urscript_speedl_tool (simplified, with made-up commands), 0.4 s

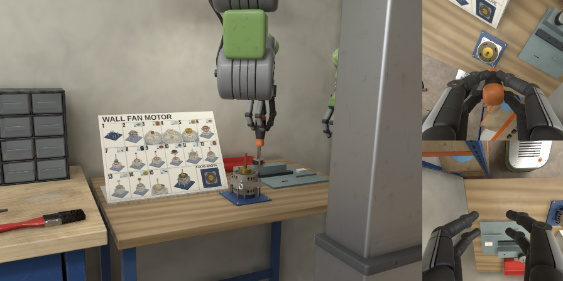R 448 217 1279, 0 100 0, -91 0 -41, 48, tips 19 -32 146, 18 32 147, -18 32 147, -18 -32 147. L 160 181 1193, 0 100 0, 65 0 76, 8, tips 19 13 146, 18 -11 146, -18 -11 146, -18 12 146. Base. Camera 423, 0 19 98, 100 -1 0

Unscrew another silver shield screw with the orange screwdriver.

right: speedl(in_tool([0.000, 0.000, 0.000, 0.00, 0.00, 0.00]), a=5)
right: rq_move(159)
right: set_thumb([0.000, 0.000, 0.000])
right: set_index([0.000, 0.000, 0.000])
right: set_middle([0.000, 0.000, 0.000])
right: set_ring([0.000, 0.000, 0.000])
left: speedl(in_tool([-0.003, 0.004, 0.018, -0.01, -0.01, 0.99]), a=5)
left: rq_move(255)
left: set_thumb([0.000, 0.000, 0.000])
left: set_index([0.000, 0.000, 0.000])
left: set_middle([0.000, 0.000, 0.000])
left: set_ring([0.000, 0.000, 0.000])
set_base([0.000, 0.000, 0.000])
